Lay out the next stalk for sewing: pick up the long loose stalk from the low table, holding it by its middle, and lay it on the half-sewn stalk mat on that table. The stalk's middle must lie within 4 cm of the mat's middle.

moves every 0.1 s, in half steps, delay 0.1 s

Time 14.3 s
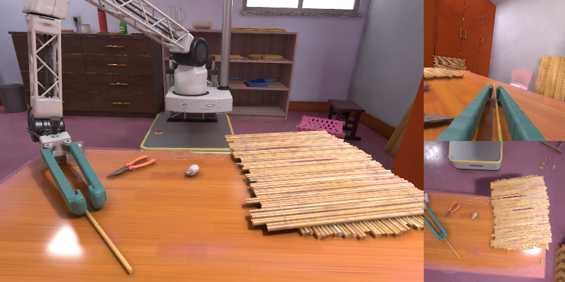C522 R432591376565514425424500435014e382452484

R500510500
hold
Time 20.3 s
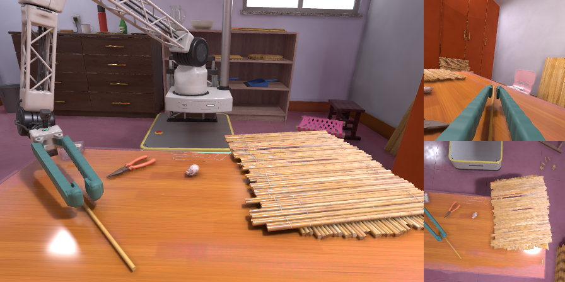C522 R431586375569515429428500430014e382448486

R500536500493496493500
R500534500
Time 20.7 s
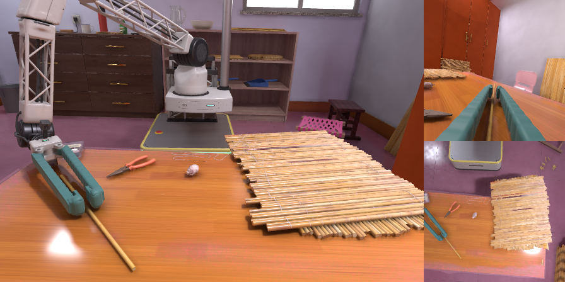C522 R431592375571511430430500429014e379458483

R500508500
hold
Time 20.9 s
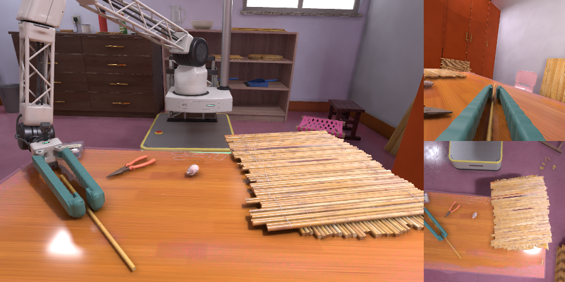C522 R431592375571511430430500429014e378459482

hold
R500502500500500500493
R500504500
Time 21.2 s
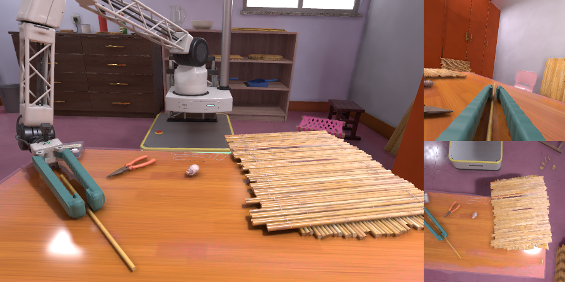C522 R431593375570511430429500429014e378459482

hold
hold
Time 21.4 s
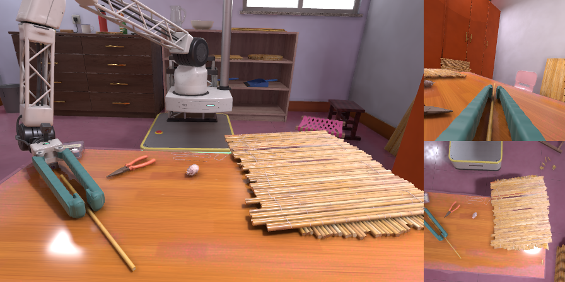C522 R431593375571510430429500429014e378459482

hold
hold
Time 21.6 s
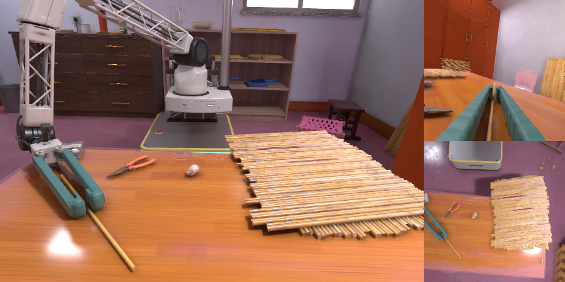C522 R431593375571510430429500429010e378459482

hold
hold
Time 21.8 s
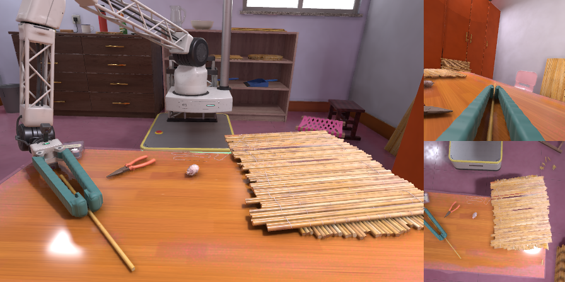C522 R431593375571510430430500429004e378460482

R500498500
R500492500
R500484500
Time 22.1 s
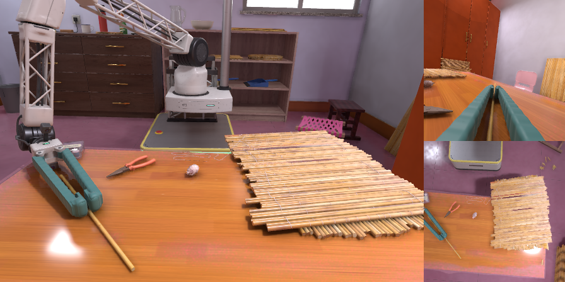C522 R431592375570510430429500429004e378459482

R502476500
R502466500
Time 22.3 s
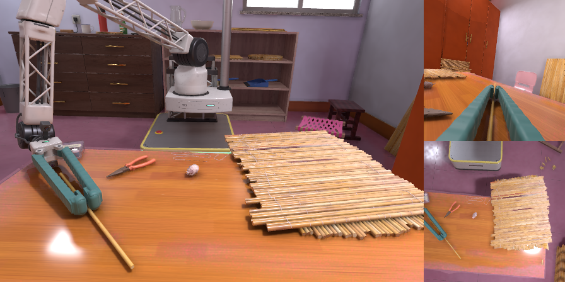C522 R431591375570510430429500429004e379458483

R500458500
R500460500
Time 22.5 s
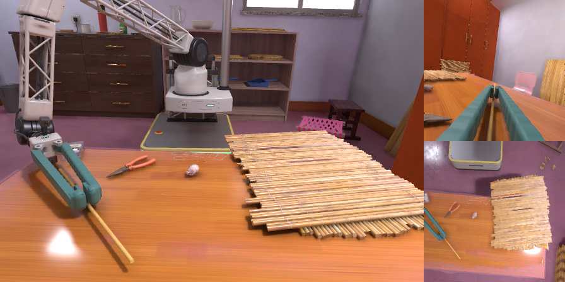C522 R431587375570511430429500429004e379455484

R500466500
R500480500
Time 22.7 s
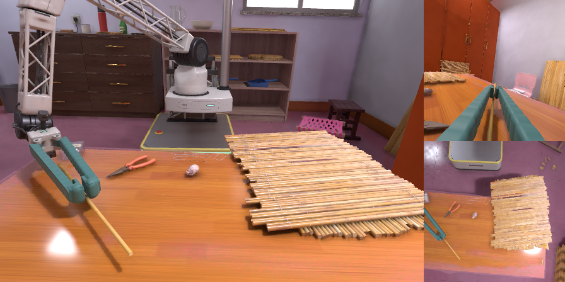C522 R431582375570511430429500429004e380451485

hold
hold
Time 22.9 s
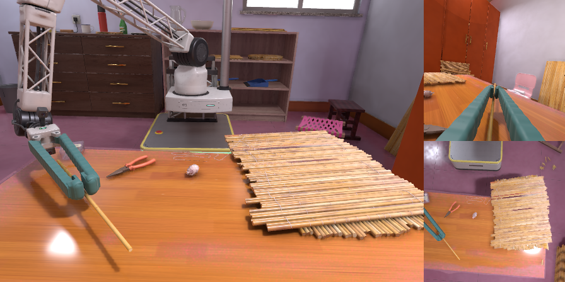C522 R431581375570511430429500429004e381449486

hold
R512498505
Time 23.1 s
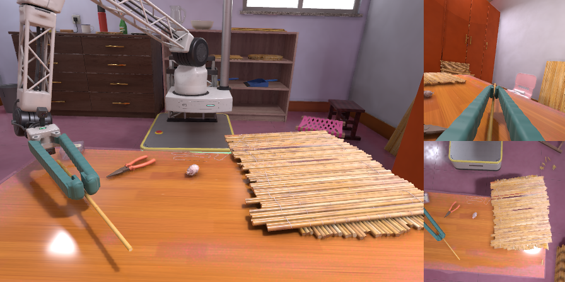C522 R431581375570511430429500429004e381449486

R527496510
R547492518500498500500
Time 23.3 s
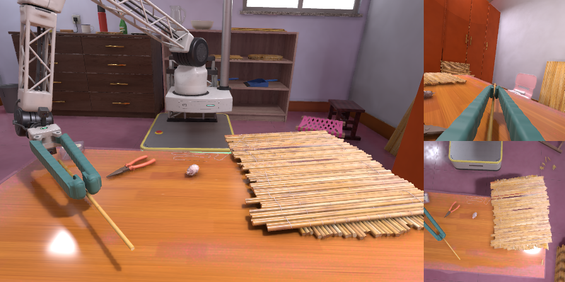C522 R432581376570511430429500429004e381448486

R562490525500494500500
R582490533500486500500
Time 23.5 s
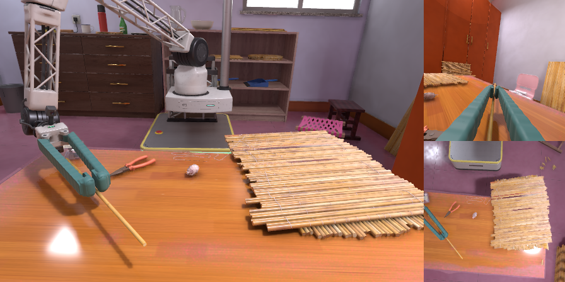C522 R438580378571511430430500429004e383447485

R595490538500478500500
R601490540500474500500
